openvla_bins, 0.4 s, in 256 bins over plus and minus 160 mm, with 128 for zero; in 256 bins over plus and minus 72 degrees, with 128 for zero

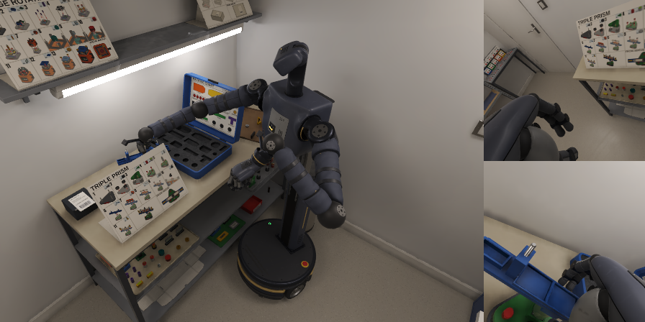R -538 -36 1673, -3 76 65, -50 -58 65, 47, tips 15 15 124, 23 77 126, 7 78 125, -10 41 61, -22 40 55. L -3 95 1145, -2 77 64, 98 -12 17, 21, tips 15 -29 125, 24 -65 125, 7 -65 125, -10 -41 66, -21 -39 60. Base. Camera 1192, 2 -77 -64

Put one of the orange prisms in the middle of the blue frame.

128 126 127 128 128 128 123 128 129 128 128 128 128 128 128 128 128 128 130 129 127 130 128 128 128 128 128 128 57 128 128 128 128 128 128 128 128 128 128 128 128 128 128 128 128 128 128
